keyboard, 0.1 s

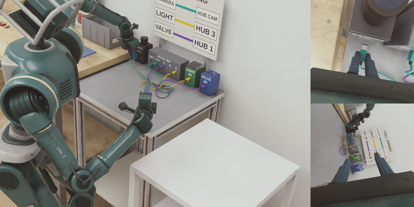R 20 932 1590, 7 0 100, 1 -100 0, 60. L -54 1046 2177, 25 94 24, 73 -1 -69, 14. Base. Camera 1100, 3 52 85, 100 -6 0

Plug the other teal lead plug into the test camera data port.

L> d2 w2 x14
